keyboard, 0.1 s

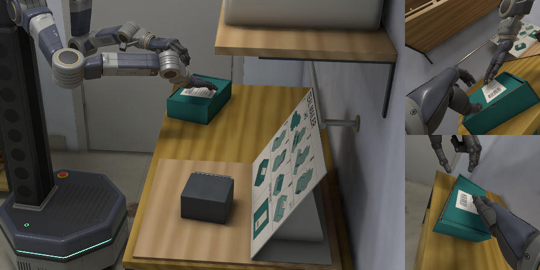R -35 920 1788, 4 99 11, 58 -11 81, 26, tips 55 103 75, 27 143 97, 1 146 110, -18 143 99, -40 123 85. L -77 851 1934, 58 75 -32, -65 67 36, 50, tips 15 -14 125, 24 -79 125, 7 -79 126, -10 -40 66, -21 -40 59. Base. Camera 985, 0 50 86, 100 -1 0

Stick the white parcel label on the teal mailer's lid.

R> a1 f12 z4 middle 0 1 -1 ring 1 1 -1 L> d7 r12 w16 i1 e2 j2
